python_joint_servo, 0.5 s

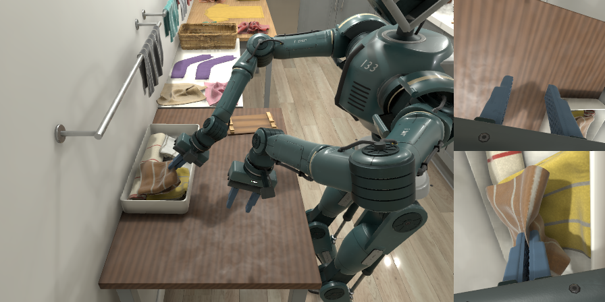R joints 88 4 -126 66 -132 46 7, 650 -26 94, 69 0 -72, -72 0 -69, 3. L joints 109 54 -125 123 -110 62 -17, 438 226 174, 32 1 -95, 95 -1 32, 41. Torso joints 455. Base. Camera 459 842 819, 1 -80 -61, -100 0 -2
right.servo_j([1.535, 0.062, -2.201, 1.160, -2.304, 0.807, 0.116])
right.gripper.move(0.003)
left.servo_j([1.903, 0.938, -2.173, 2.141, -1.918, 1.086, -0.290])
left.gripper.move(0.041)
torso.move(0.455)
base.move(0.000, 0.000, 0.000)

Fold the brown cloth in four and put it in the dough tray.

right.servo_j([1.508, 0.048, -2.238, 1.161, -2.307, 0.791, 0.155])
right.gripper.move(0.000)
left.servo_j([1.907, 0.939, -2.172, 2.142, -1.912, 1.089, -0.292])
torso.move(0.453)
